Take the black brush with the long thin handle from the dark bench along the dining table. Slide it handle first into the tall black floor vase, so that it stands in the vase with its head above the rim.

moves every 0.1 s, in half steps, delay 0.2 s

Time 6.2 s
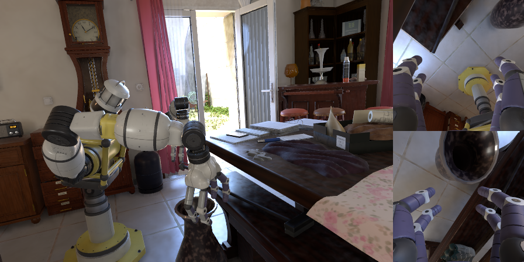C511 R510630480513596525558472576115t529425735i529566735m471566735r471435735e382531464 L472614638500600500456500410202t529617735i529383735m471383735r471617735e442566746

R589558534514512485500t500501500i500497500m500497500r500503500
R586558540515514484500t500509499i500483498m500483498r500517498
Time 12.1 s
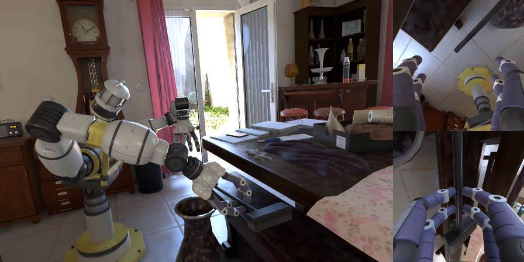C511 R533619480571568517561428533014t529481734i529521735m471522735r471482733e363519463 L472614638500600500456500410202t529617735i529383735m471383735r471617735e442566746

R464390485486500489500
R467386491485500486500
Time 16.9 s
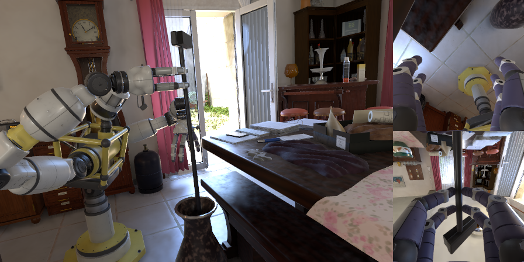C511 R485500512585502553447500585014t530481734i529521735m471522735r471482733e323564431 L472614638500600500456500410202t529617735i529383735m471383735r471617735e442566746

R500606503499482501500
R500606503500482503500
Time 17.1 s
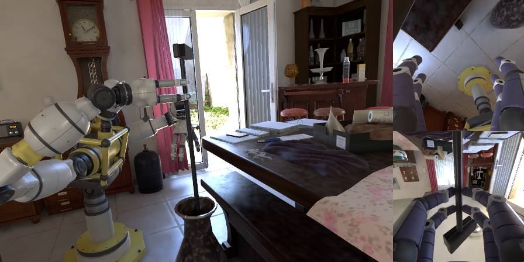C511 R485512513581502558442501581014t530481734i529521735m471522735r471482733e327577428 L472614638500600500456500410202t529617735i529383735m471383735r471617735e442566746

R500608503500482503500
R501608501499482501500e533618500
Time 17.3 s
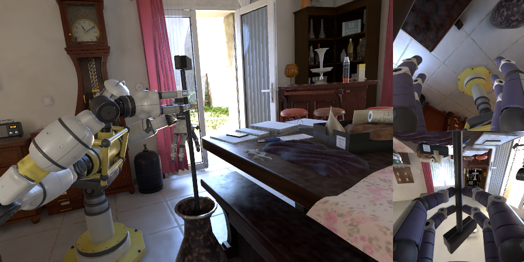C511 R485523513578502563437501578014t530481734i529521735m471522735r471482733e331590426 L472614638500600500456500410202t529617735i529383735m471383735r471617735e442566746

R500608503499482501500t500527487i500459479e527608506
R499608504499482501500
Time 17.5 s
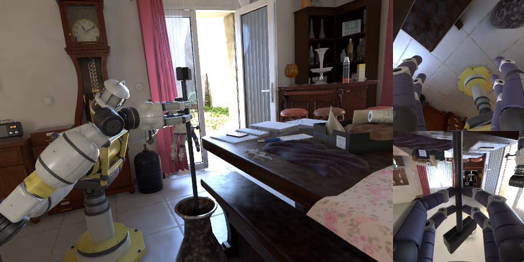C511 R485531513575502566434501575014t530481734i529521735m471522735r471482733e333598426 L472614638500600500456500410202t529617735i529383735m471383735r471617735e442566746

R500610503499482501500
R500608503499482501500
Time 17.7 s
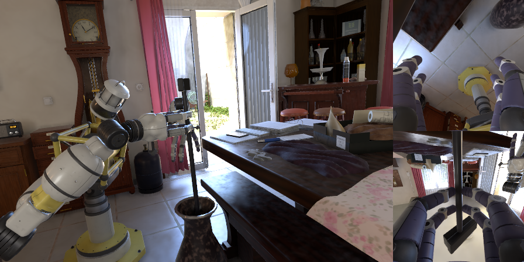C511 R485543514570503571429501570014t530481734i529521734m471522735r471482733e336610427 L472614638500600500456500410202t529617735i529383735m471383735r471617735e442566746

R500608503499482501500
R501610501499482501500
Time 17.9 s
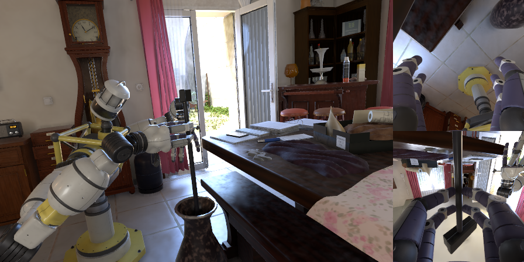C511 R484557515565503576424502565014t530481734i529521734m471522735r471482733e339627430 L472614638500600500456500410202t529617735i529383735m471383735r471617735e443566746

R500610503499482501500
R500606503499482501500
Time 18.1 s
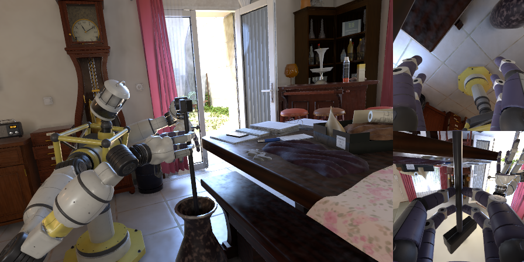C511 R484569515560503580420502560014t530481734i529521734m471522735r471482733e341637432 L472614638500600500456500410202t529617735i529383735m471383735r471617735e443566746

R500606503499482501500
R500606503499484501500
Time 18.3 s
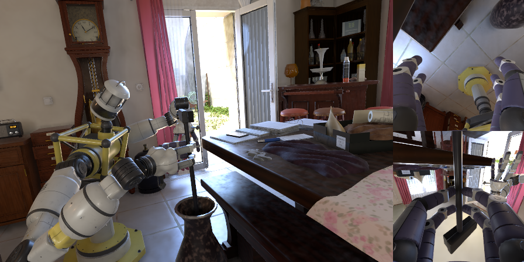C511 R484580515555503583417503555014t530481734i529521734m471521735r471482733e341645435 L472614638500600500456500410202t529617735i529383735m471383735r471617735e443566746

R500600503499484501500e506550525
R499590501497486503500e509542522
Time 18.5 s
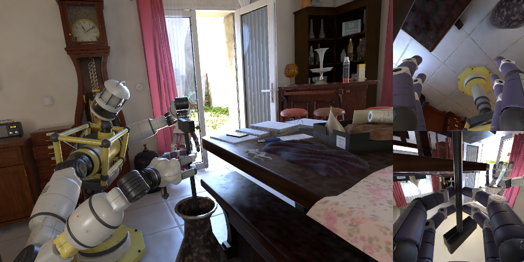C511 R484591516550503586414503550014t530481734i529521734m471522735r471482733e342652438 L472614638500600500456500410202t529617735i529383735m471383735r471617735e443566746

R499584501497486503500
R500578503499488501500
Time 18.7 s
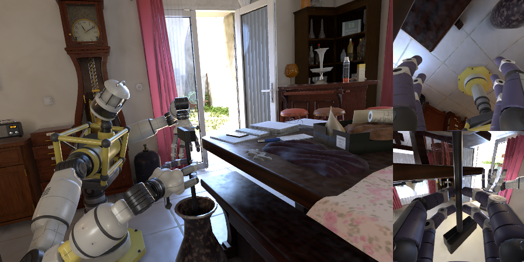C511 R483601516546503589411503546014t530481734i529521734m471522735r471482733e343658441 L472614638500600500456500410202t529617735i529383735m471383735r471617735e442566746

R500568503499490501500
R499560501499490501500
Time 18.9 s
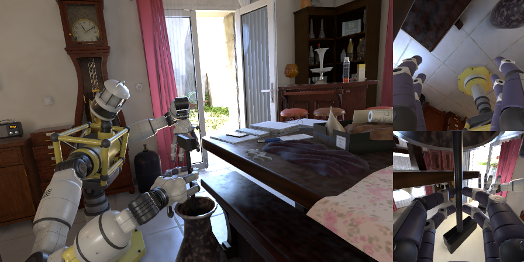C511 R483610516542504591409503541014t530481734i529521734m471522735r471482733e344662443 L472614638500600500456500410202t529617735i529383735m471383735r471617735e443566746

R499550501499492501500
R500546500499492501500
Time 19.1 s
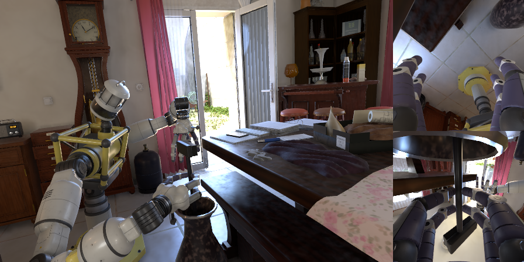C511 R483616517538504592408503538014t530481734i529521734m471521735r471482733e344664445 L472614638500600500456500410202t529617735i529383735m471383735r471617735e443566746

R500536500499494501500
R500528500497496500500
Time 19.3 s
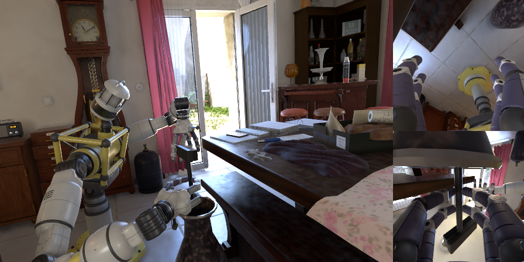C511 R483622517536504593407503536014t530481734i529521734m471521735r471482733e345666446 L472614638500600500456500410202t529617735i529383735m471383735r471617735e443566746

R499520501497496500500
R499516501
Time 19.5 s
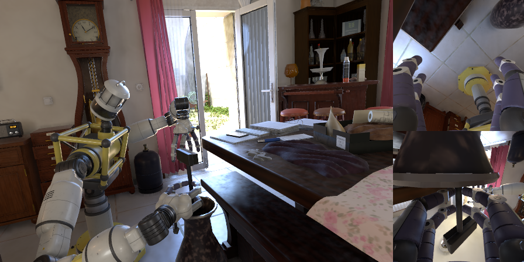C511 R483625517534504594406503534014t530481734i529521734m471521735r471482733e345667447 L472614638500600500456500410202t529617735i529383735m471383735r471617735e443566746

R500510500
R500508500
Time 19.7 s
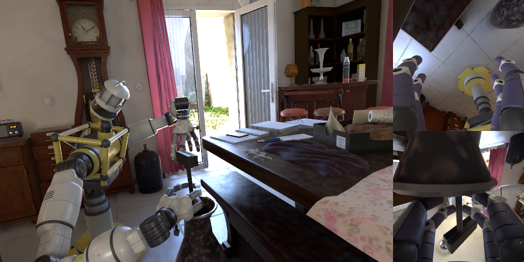C511 R482627517533505594406503533014t530481734i529521734m471521735r471482733e346667447 L472614638500600500456500410202t529617735i529383735m471383735r471617735e443566746

hold
hold
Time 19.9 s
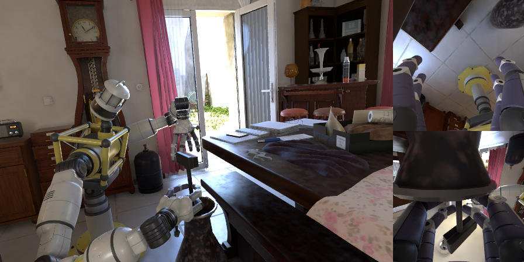C511 R482628517533505594406503533014t530481734i529521734m471521735r471482733e346667447 L472614638500600500456500410202t529617735i529383735m471383735r471617735e443566746

R501506499t500521491i500469485m500468485r500529486
R500506497t500507497i500489496m500489496r500510496
R498506493t500499500i500501500m500501500r500499500
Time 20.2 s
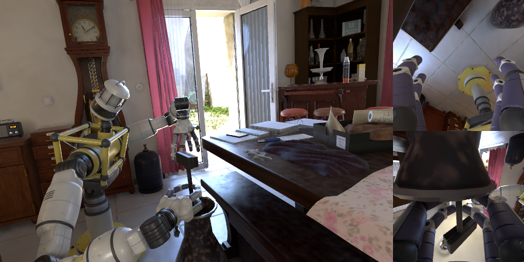C511 R482628517533505594406503533014t530481734i529521734m471522735r471482733e345667447 L472614638500600500456500410202t529617735i529383735m471383735r471617735e443566746

R495506487t500497500i500503500m500503500r500497500
R491504475t500496500i500504500m500504500r500496500
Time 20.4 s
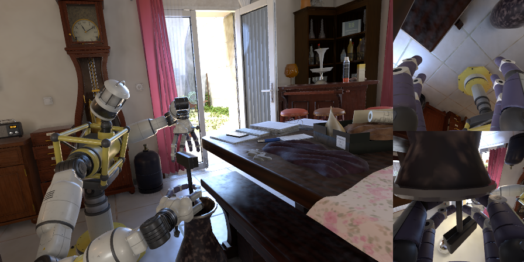C511 R482628516533505594406503533017t529480735i529522735m471523735r471480734e345667447 L472614638500600500456500410202t529617735i529383735m471383735r471617735e443566746

R486500462t500483499i500516499m500516499r500483500
R480488443t500473500i500526500m500526500r500472501e491486492
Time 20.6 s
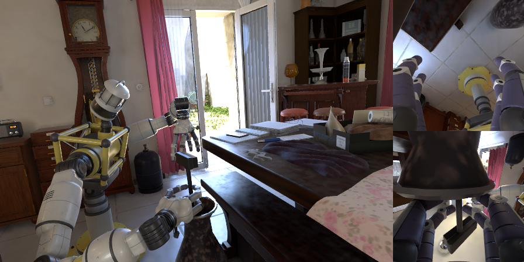C511 R482628514533505594406503533021t529478734i529524735m471525735r471478734e344667446 L472614638500600500456500410202t529617735i529383735m471383735r471617735e443567746

R475480427t500467500i500533500m500533500r500465501e490480488
R469474413499498501500t500466500i500535500m500535500r500464500e490472482
